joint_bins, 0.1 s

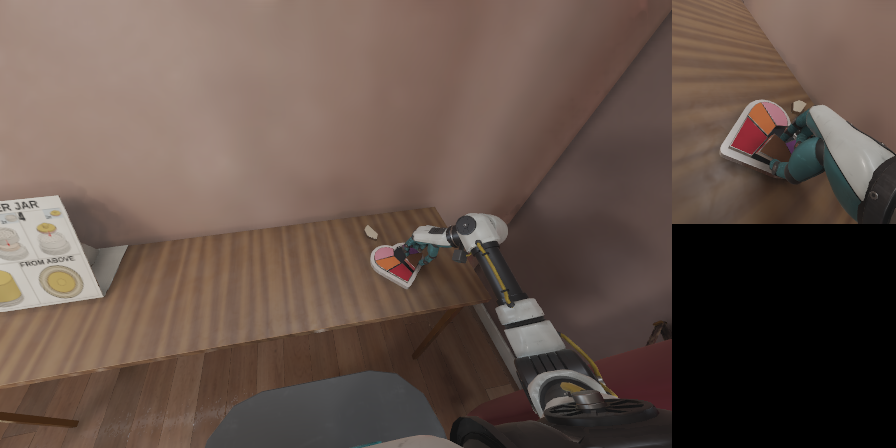R joints 11 36 94 68 -73 -38, 467 -328 52, -1 15 -99, 75 65 10, 19, tips 15 23 125, 15 70 126, 6 44 66, -10 42 59, -22 41 54. Torso joints 391. Base. Camera 76 -19 691, 66 -11 -75, -17 -99 0

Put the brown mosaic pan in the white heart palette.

128 127 127 127 128 127 12 128 128 128 128 128 128 128 128 128 128 128 128 128 128 128 128 128 128 128
